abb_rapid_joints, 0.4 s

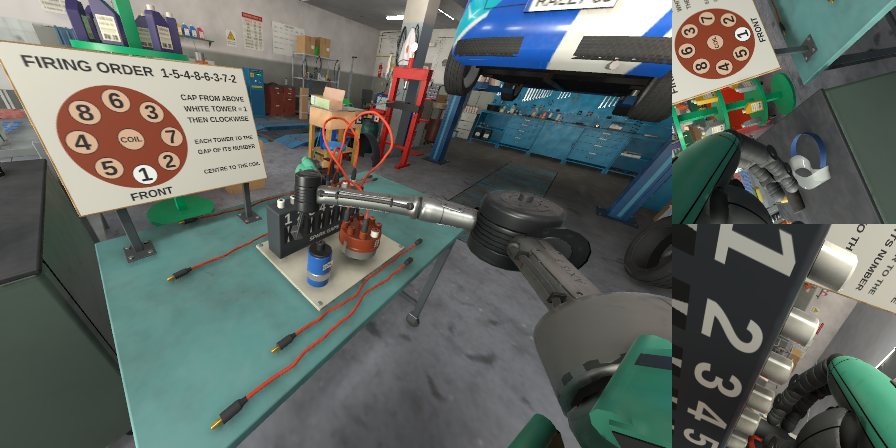R joints 101 49 -93 95 9 -74 12, 703 -335 989, 38 -89 -26, 92 39 3, 7, tips 18 36 124, 23 57 124, 6 59 125, -10 42 59, -21 41 53. L joints 102 76 -46 122 72 -99 -26, 470 369 1145, 35 68 -64, -75 61 25, 24, tips 15 -27 124, 24 -66 125, 7 -66 125, -10 -40 66, -21 -39 60. Torso joints 173. Base. Head -30 22. Camera 178 -45 1236, 70 -46 -54, -49 -87 11
T_ROB_R: MoveAbsJ [101.1,49.0,-93.4,94.9,9.0,-74.2,11.9], vmax, fine, tool0;
T_ROB_R: g_MoveTo 7.1;
T_ROB_R: Set_thumb [18.0,36.0,123.5];
T_ROB_R: Set_index [23.4,56.8,124.3];
T_ROB_R: Set_middle [6.3,59.3,124.8];
T_ROB_R: Set_ring [-10.1,41.8,58.8];
T_ROB_R: Set_little [-21.4,40.7,53.3];
T_ROB_L: MoveAbsJ [101.9,76.3,-45.6,122.1,71.8,-99.4,-25.9], vmax, fine, tool0;
T_ROB_L: g_MoveTo 23.9;
T_ROB_L: Set_thumb [15.2,-27.2,124.5];
T_ROB_L: Set_index [23.9,-66.0,125.2];
T_ROB_L: Set_middle [6.5,-66.2,124.8];
T_ROB_L: Set_ring [-9.8,-40.0,65.9];
T_ROB_L: Set_little [-21.2,-39.3,59.7];
Set_torso [173.0];
Set_base [0.0,0.0,0.0];
Set_head [-29.9,22.0];

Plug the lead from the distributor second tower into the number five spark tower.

T_ROB_R: MoveAbsJ [101.0,49.0,-93.3,95.0,8.9,-74.4,11.9], vmax, fine, tool0;
T_ROB_R: g_MoveTo 7.8;
T_ROB_R: Set_thumb [16.7,34.8,123.5];
T_ROB_R: Set_index [23.2,57.6,124.2];
T_ROB_R: Set_middle [5.5,60.9,124.7];
T_ROB_R: Set_ring [-10.1,40.8,61.7];
T_ROB_R: Set_little [-20.8,40.1,56.7];
T_ROB_L: g_MoveTo 23.6;
T_ROB_L: Set_thumb [15.3,-27.1,124.5];
T_ROB_L: Set_ring [-9.8,-40.1,66.1];
T_ROB_L: Set_little [-21.1,-39.0,59.7];
Set_base [0.1,-0.1,0.0];
Set_head [-29.7,22.0];
